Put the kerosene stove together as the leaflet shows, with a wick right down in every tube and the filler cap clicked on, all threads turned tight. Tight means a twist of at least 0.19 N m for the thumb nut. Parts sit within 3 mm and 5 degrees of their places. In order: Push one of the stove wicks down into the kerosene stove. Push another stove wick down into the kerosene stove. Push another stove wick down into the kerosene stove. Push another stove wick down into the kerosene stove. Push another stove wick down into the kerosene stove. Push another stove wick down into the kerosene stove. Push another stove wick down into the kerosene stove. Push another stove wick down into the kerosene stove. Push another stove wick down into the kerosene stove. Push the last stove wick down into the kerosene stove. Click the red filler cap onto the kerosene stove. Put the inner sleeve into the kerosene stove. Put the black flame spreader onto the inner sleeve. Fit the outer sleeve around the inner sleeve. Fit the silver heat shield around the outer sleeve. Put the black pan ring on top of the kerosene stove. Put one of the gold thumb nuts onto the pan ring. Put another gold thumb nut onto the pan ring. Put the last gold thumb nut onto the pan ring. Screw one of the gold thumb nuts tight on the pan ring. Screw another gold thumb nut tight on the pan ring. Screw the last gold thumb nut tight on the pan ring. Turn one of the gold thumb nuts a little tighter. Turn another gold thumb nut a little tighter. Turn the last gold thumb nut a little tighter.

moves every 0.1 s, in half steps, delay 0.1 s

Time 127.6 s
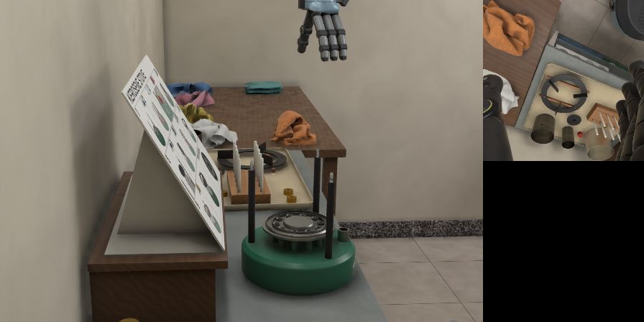C517 R553563746500600500542500409152t500408676i530590678m500590678r470590678e621406714

hold
Ri500503499r500503499
Ri500513494r500513494
Ri500520490r500520490
Ri500528483r500528483
Ri500522485r500522485
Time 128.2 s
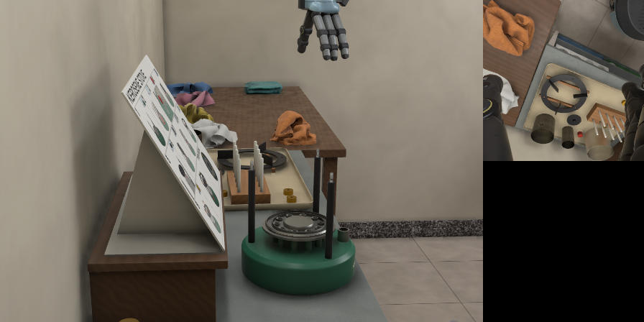C517 R553563746500600500542500409152t500408676i530606671m500590678r470606671e621406714

Ri500512491r500512491
Ri500506495r500506495
Ri500503497r500503497
hold
R498498482t500504500m500497500
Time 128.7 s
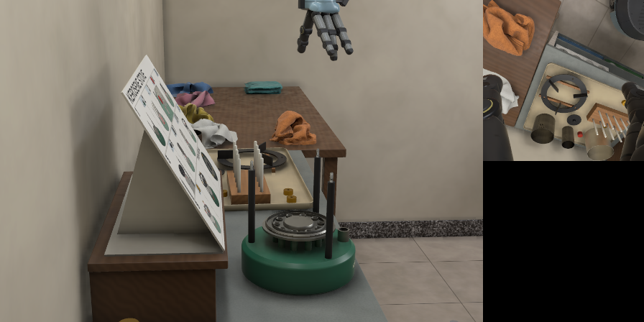C517 R553563746500600500542500409152t500407676i530622659m500590678r470622659e621406714

R494498454500498500500t500507500m500493500
R490496418500494500500t500510500m500490500
R487494386500492500500t500510499m500490499
R484492370500492500500t500510499m500490499
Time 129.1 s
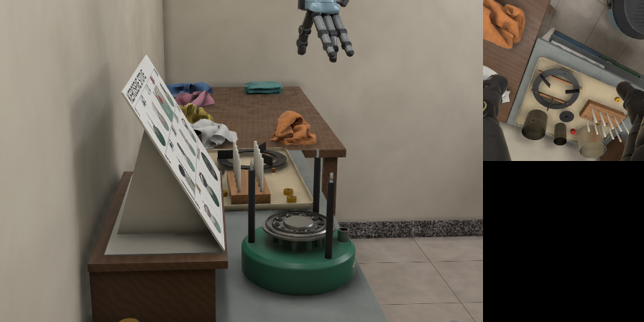C517 R551562734499600500544500410142t500416676i530621660m500581679r470621660e619403711

R485492366500492498500t500508500m500490500
R485492366500492498500t500507500m500495500
R485494366500492498500t500506500m500495500
R483494367498492500500t500498501m500493501
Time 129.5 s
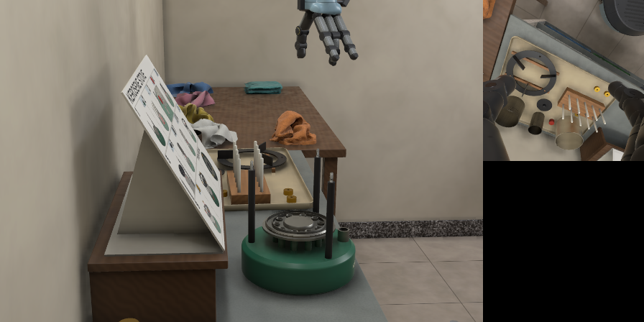C517 R548561705500600501549501413122t500426676i530621660m500571678r470621660e607393698

R483494367498492500500t500509502i500500499m500477501r500500499
R483492367500492498500t500499500i500504496m500499500r500504496
R485492364500492498500t500503499m500505499
R483492365500492498500t500501498i500508493r500508493
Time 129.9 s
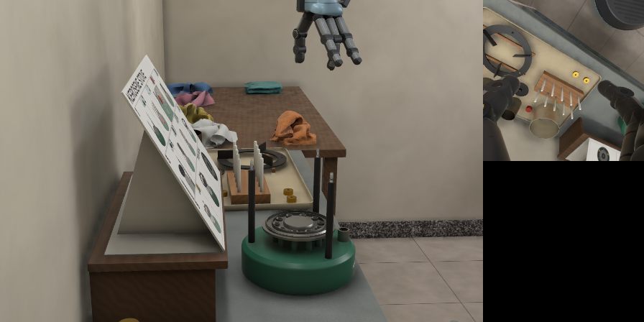C517 R545560676500600501555501416108t500429677i530619662m500560679r470619662e595386681

R485494366500492500500i500505496r500505496
R485494368500492500500i500505496m500502500r500505496
R483494367498492500500i500501499r500501499
R483494367498492498500t500499500
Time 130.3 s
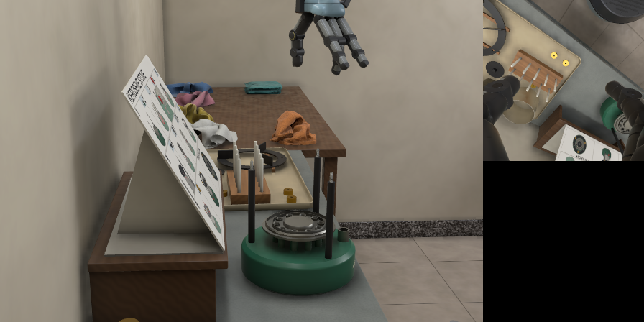C517 R542558647499600501559501419114t500431676i530625657m500567678r470625657e584382660

R483494367500492498500t500499500i500501499r500501499
R483494367500492500500
R483494365500492500500
R485492366500492500500
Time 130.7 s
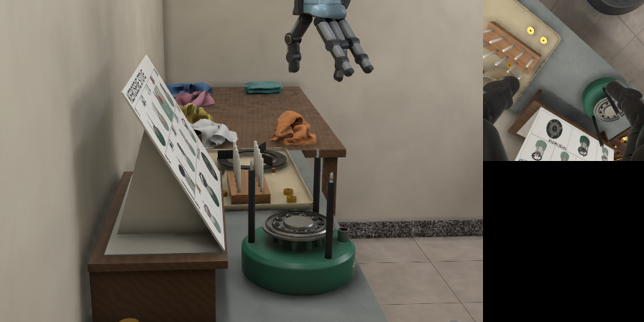C517 R538557619500600500564501423115t500430676i530623658m500568678r470623658e576380639

R485494368500490500500
R483494367498490500500
R483494367498492500500
R485494385500494500500
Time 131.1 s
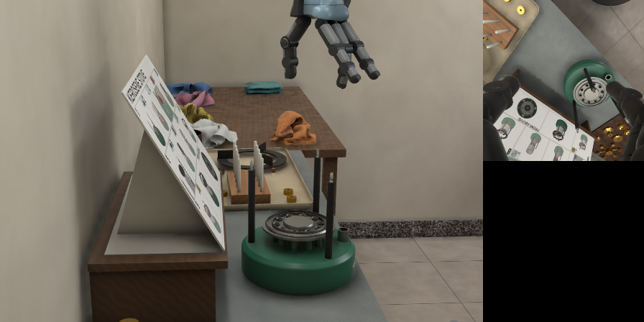C517 R535556590500600500569500427115t500430676i530623658m500568678r470623658e572381620

R489496412500494500500
R494498446
R498498480
hold
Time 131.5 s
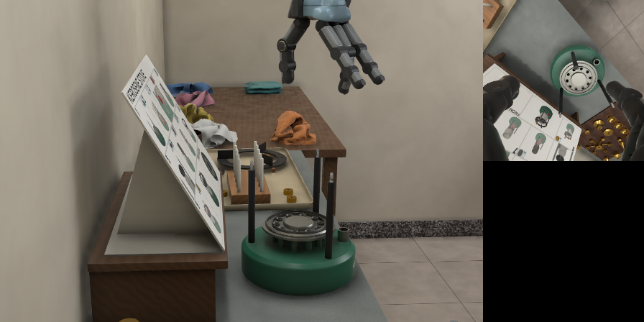C517 R534555573500600501571501429115t500430676i530623658m500568678r470623658e571382608

hold
hold
B500500496
B500500486
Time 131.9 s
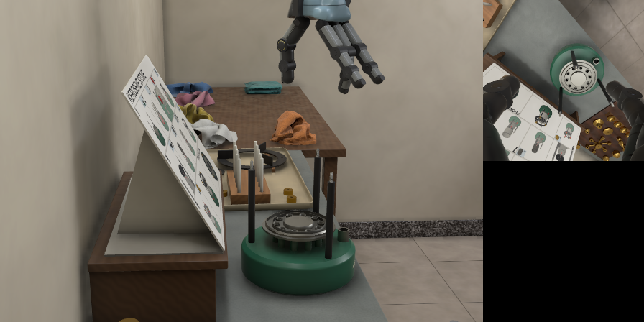C517 R533555573500600500571500429115t500430676i530623658m500568678r470623658e571382608

B500500472
B500500459
R499500504 B500500448
B500500439
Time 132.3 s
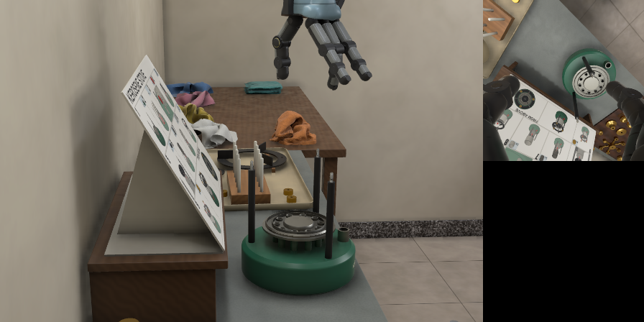C517 R529555591500600500562500422115t500430676i530623658m500568678r470623658e570382621

B500500433
R501500502 B500500430
B500500430
B500500433
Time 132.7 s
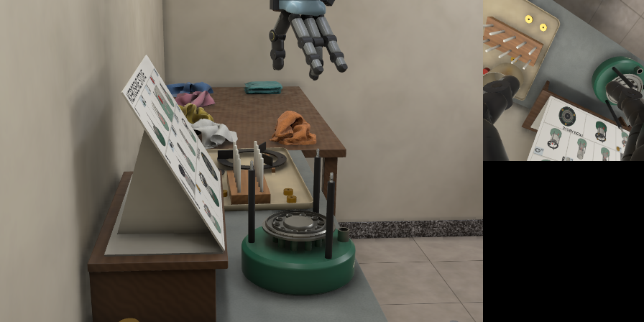C517 R527555619500600500547500412115t500430676i530623658m500568678r470623658e572382639

B500500439
B500500448
B500500459
R500500497 B500500472
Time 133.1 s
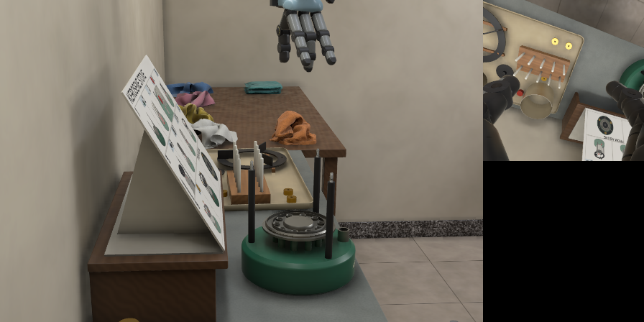C517 R530555646500600500532500405115t500430676i530623658m500568678r470623658e578382659

B500500486
R499500496 B505500490
B517500479
B530499462
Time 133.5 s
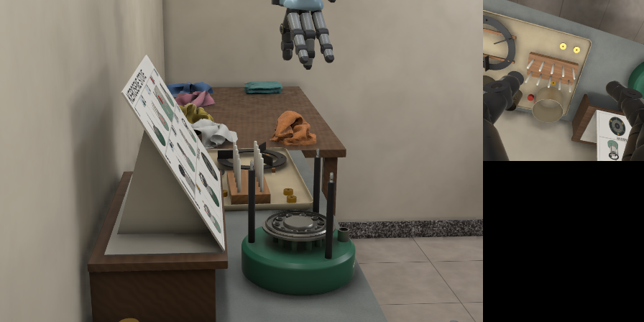C517 R530555653500600500527500404115t500430676i530623658m500568678r470623658e580382665

R494504505 B538498450
R499502507 B540498448
B536499455
B525499468
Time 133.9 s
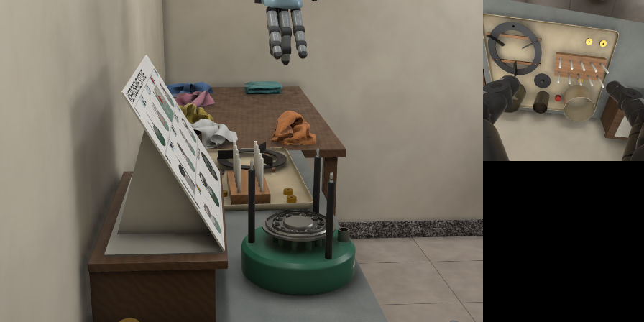C517 R521555678500600500513500401115t500430676i530623658m500568678r470623658e573382680

R501498496 B512500484
R502498494
hold
hold
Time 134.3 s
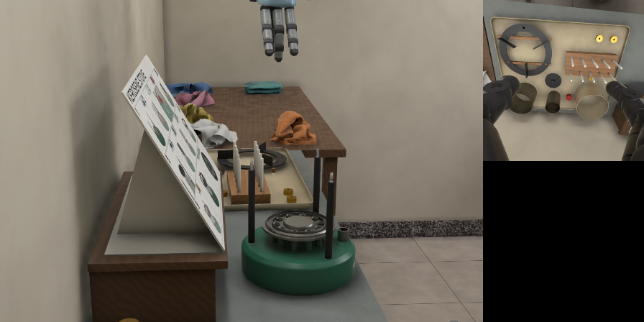C517 R519555684500600500509500400115t500430676i530623658m500568678r470623658e570382687

hold
hold
hold
hold
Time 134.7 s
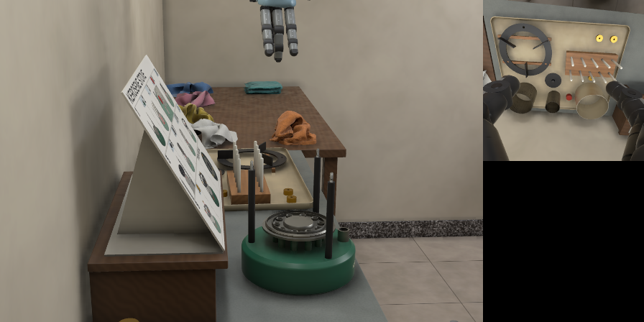C517 R519555684500600500509500400115t500430676i530623658m500568678r470623658e570382687

hold
hold
R500500497t500502500m500499500
R499500492t500506500m500495500
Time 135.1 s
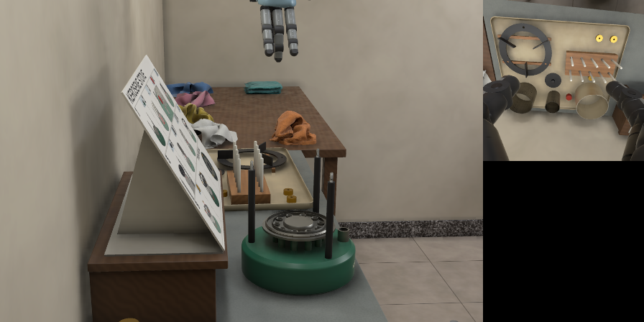C517 R519555684500600500509500400115t500430676i530623658m500568678r470623658e570382687

Rt500509500m500492500
Rt500511500m500489500
Rm500489500
Rt500506500m500488500
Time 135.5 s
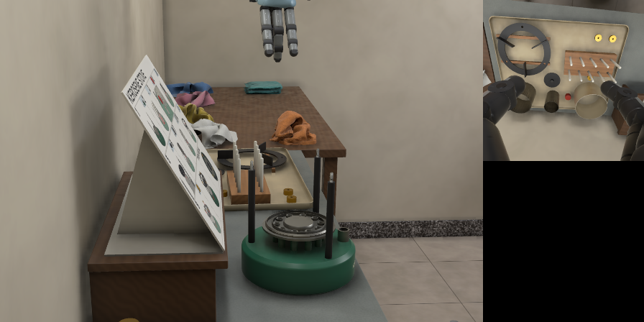C517 R518555683500600500509500400096t500439676i530623658m500559678r470623658e569382686

Rt500505500m500488500
Rt500506500m500488500
Rt500507500m500489500
R500498500t500508500m500489500
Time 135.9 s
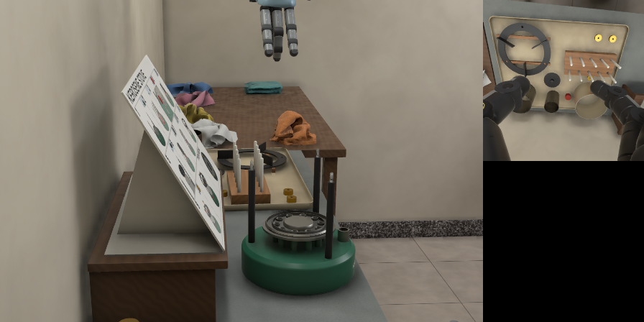C517 R518555683500600500509500400077t500445676i530623658m500545678r470623658e569382686

Rt500510500m500488500
Rt500511500m500488500
Rt500512500m500488500e506502499
Rt500512500m500488500
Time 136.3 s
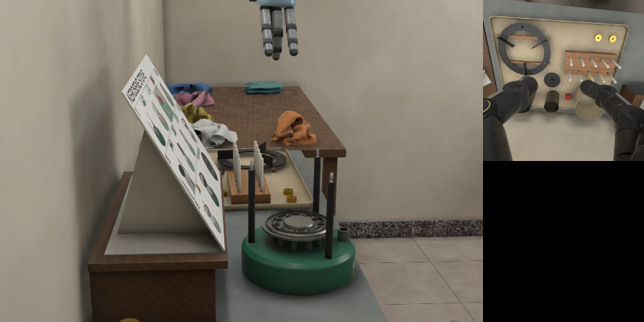C517 R518555683500600500509500400052t500455676i530623658m500531678r470623658e569382686

Rt500512500m500495500e510504500
Rt500512500m500495500e513504500
Rt500512500m500496500e513506500
Rt500505500m500498500e513506500
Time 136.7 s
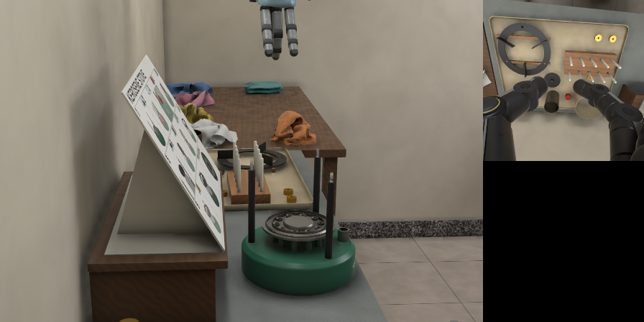C517 R518555683500600500509500400030t500469676i530623658m500522678r470623658e571383686

Rt500508497i500499500m500485495r500499500e516508499
Rt500501500i500502498m500499500r500502498e517508501
Rt500504501i500502498r500502498e518508499
Rt500502501e520510497
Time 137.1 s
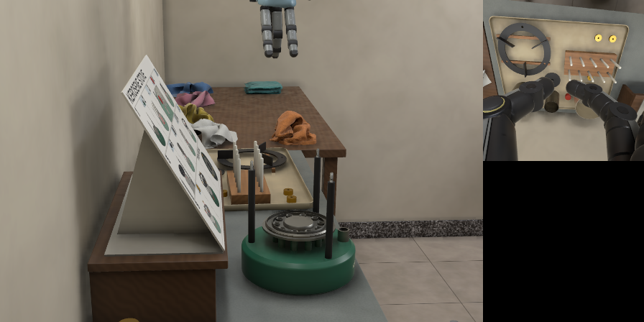C517 R518555683500600500509500400017t500475675i530621661m500515677r470621661e574385686

Rt500502500m500497499e521512499
R500498500t500502500i500505496m500501500r500505496e524512498
Re525514497
Ri500503497r500503497e525516497
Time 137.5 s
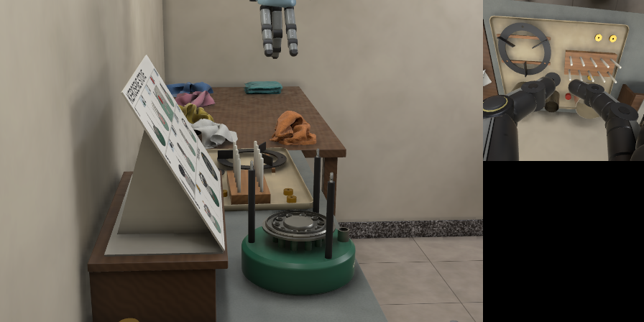C517 R518555683500600500509500400017t500478676i530624658m500518678r470624658e580388685

Re524516495
Re524518495
R500500500e526520495
Re528520494
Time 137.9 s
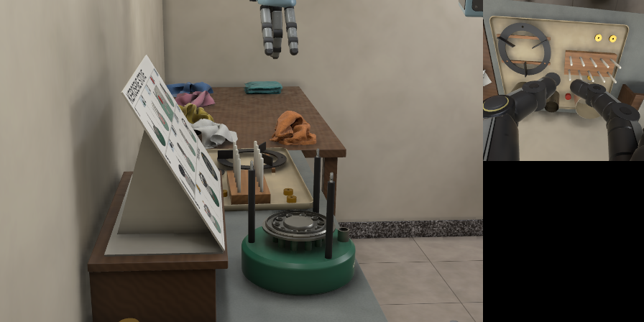C517 R518555683500600500509500400018t500478676i530625657m500519678r470625657e584390684

Re526520492
Re526520492
Re526522492
Re525522491
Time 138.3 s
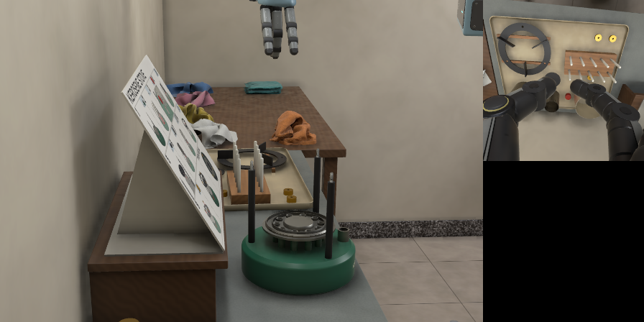C517 R518555683500600500509500400018t500478676i530625657m500519678r470625657e590394682

Re525522491
Re523522490
Re523522490
Re523522490
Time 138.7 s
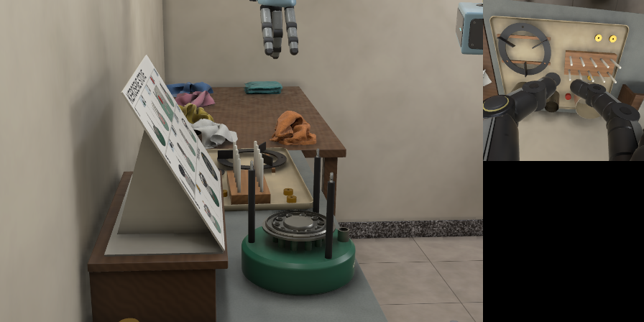C517 R519555683500600500509500400018t500478676i530625657m500519678r470625657e595399680

Re521524489
Re523524487
Re523526487
R499500502e523526487
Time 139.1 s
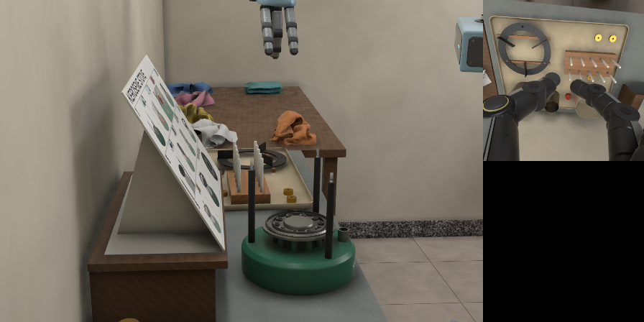C517 R519555683500600500509500400018t500478676i530625657m500519678r470625657e600404678

Re521526486
Re521526486
Re521526486
Re519528485
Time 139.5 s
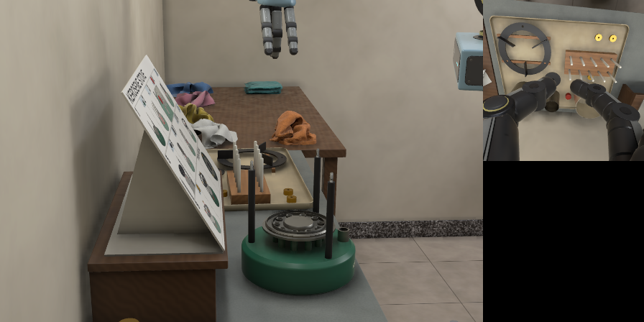C517 R518555683500600500509500400018t500478676i530625657m500519678r470625657e605409675

Re519528485
Re519528485
Re519528485
Re518530483
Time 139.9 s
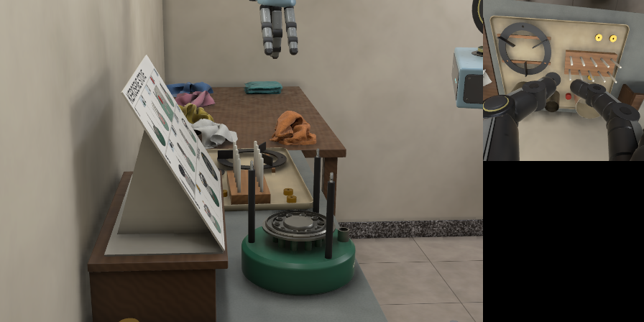C517 R518555683500600500509500400018t500478676i530625657m500519678r470625657e610416670

Re518530483
Re518530483
Re517530485
Re515530484
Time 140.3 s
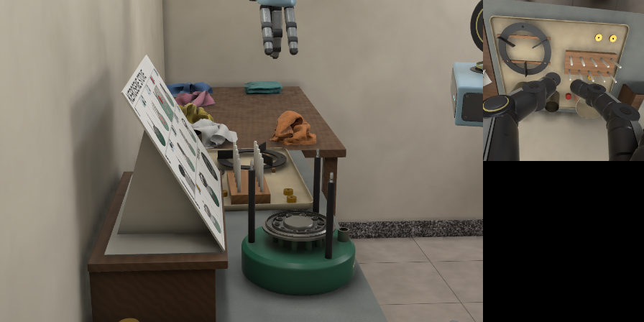C517 R518555683500600500509500400018t500478676i530625657m500519678r470625657e613421667

Re515530484
R500502500e514530485
Re513528487
Re509524489
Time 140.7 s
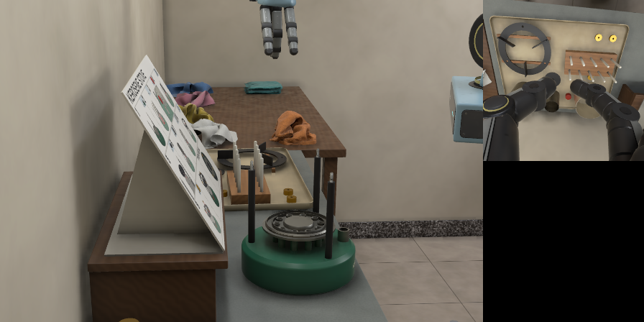C517 R518555683500600500509500400018t500478676i530625657m500519678r470625657e617428664

Re507520490
Re506518492
Re506518492
Re505516494
